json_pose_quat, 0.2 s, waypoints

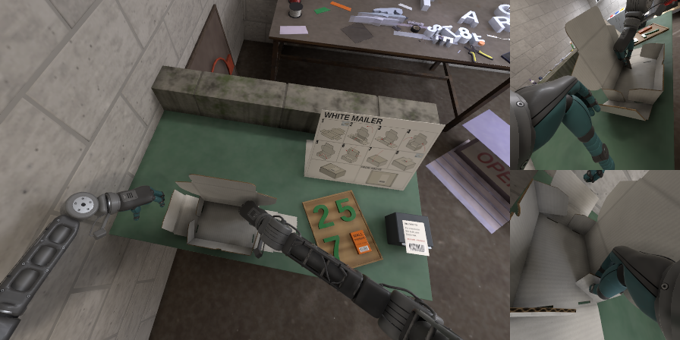R 403 -3 903, 19 -5 -98, 72 69 11, 0, tips 14 40 123, 17 52 126, 7 45 63, -10 43 55. L 443 318 995, 1 -15 -99, -48 86 -14, 76, tips 13 31 114, 21 -60 125, 4 -59 125, -10 -40 66. Base. Head -5 66. Camera 220 -6 1737, 41 -4 -91, -9 -100 0
{"right": {"position": [0.403, -0.003, 0.903], "rotation": [0.097, 0.395, 0.913, 0.015], "gripper": 0.000, "thumb": [0.014, 0.040, 0.123], "index": [0.017, 0.052, 0.126], "middle": [0.007, 0.045, 0.063], "ring": [-0.010, 0.043, 0.055]}, "left": {"position": [0.443, 0.318, 0.995], "rotation": [0.014, 0.249, -0.965, 0.077], "gripper": 0.076, "thumb": [0.013, 0.031, 0.114], "index": [0.021, -0.060, 0.125], "middle": [0.004, -0.059, 0.125], "ring": [-0.010, -0.040, 0.066]}, "base": [0.000, 0.000, 0.000], "head": [-0.088, 1.151]}

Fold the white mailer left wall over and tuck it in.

{"right": {"position": [0.398, -0.004, 0.889], "rotation": [0.087, 0.394, 0.915, 0.009], "thumb": [0.019, 0.068, 0.110], "index": [0.023, 0.021, 0.109]}, "left": {"position": [0.443, 0.332, 0.981], "rotation": [0.029, 0.316, -0.943, 0.098], "thumb": [0.013, 0.031, 0.113], "ring": [-0.010, -0.040, 0.065]}}
